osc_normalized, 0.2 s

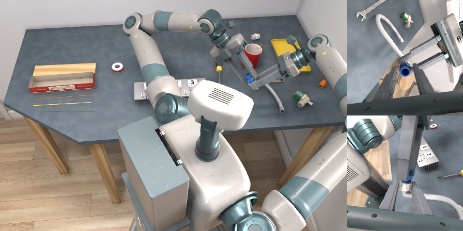R 416 229 956, -72 29 -63, 59 73 -34, 32. L 402 251 979, 37 -63 -69, 45 -52 72, 42. Base. Camera -238 -345 1833, 28 53 -80, 89 -46 0

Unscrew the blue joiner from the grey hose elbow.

[0.000, 0.000, 0.000, 0.000, 0.000, 0.000, 1.00, 0.003, 0.001, -0.001, 0.239, -0.407, -0.428, 0.34, 0.000, 0.000, 0.000]
